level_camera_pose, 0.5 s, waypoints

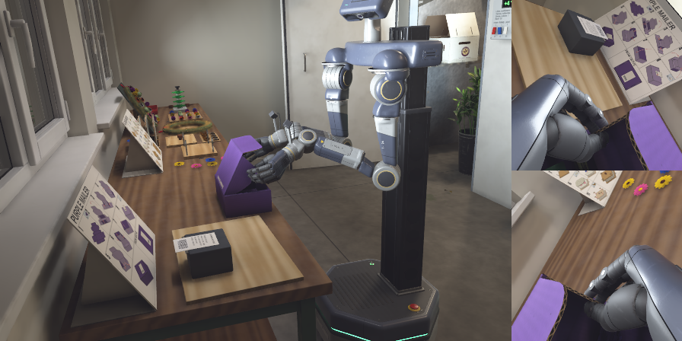R -98 450 1637, -81 30 -51, -47 19 86, 0, tips 15 39 124, 21 53 126, 4 55 125, -13 54 122, -28 49 110. L -47 451 1411, -95 30 11, 5 -19 98, 1, tips 14 -38 124, 20 -53 125, 5 -54 126, -13 -53 122, -28 -50 109. Base. Camera 1346, -2 30 95, 100 7 0
R475612659419530449453519586000t500500500i500500500m500500500r500500500l500500500 L488613603405530511505481598001t500500500i500500500m500500500r500500500l500500500 B500500500

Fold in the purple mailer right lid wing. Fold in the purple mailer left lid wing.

R478618659420526446450518584000t503515495i499489496m500497498r501496498 L490618604404526514509482598000t503487495i500505498m500508497r501503499 B500501500
